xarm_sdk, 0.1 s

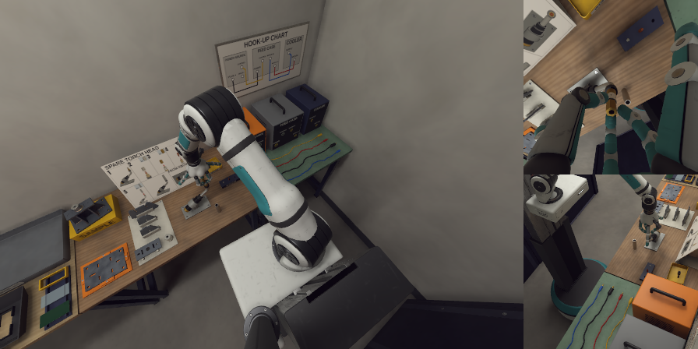R 587 180 219, 0 0 -100, -100 -8 0, 23, tips 0 -19 147, 112 -36 129, 11 16 147, -11 16 146, -109 -35 133. Base. Camera 5 154 1006, 49 -27 -83, -48 -88 0
arm.set_servo_cartesian([587.4, 180.2, 219.4, 179.8, 0.0, -85.6])
arm.set_gripper_position(124)
arm.move_thumb(0.0, -19.3, 146.5)
arm.move_index(112.4, -36.4, 129.5)
arm.move_middle(11.1, 15.9, 146.6)
arm.move_ring(-11.4, 16.1, 146.4)
arm.move_little(-109.1, -35.0, 132.7)
base.move(0.0, 0.0, 0.0)

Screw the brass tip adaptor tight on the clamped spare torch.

arm.set_servo_cartesian([587.9, 180.3, 219.6, 179.8, 0.0, -85.1])
arm.set_gripper_position(121)
arm.move_thumb(0.0, -19.4, 146.5)
arm.move_index(112.5, -36.5, 129.4)
arm.move_middle(11.0, 15.8, 146.6)
arm.move_ring(-11.3, 16.0, 146.4)
arm.move_little(-113.1, -36.2, 128.7)
base.move(-0.1, 0.0, 0.0)
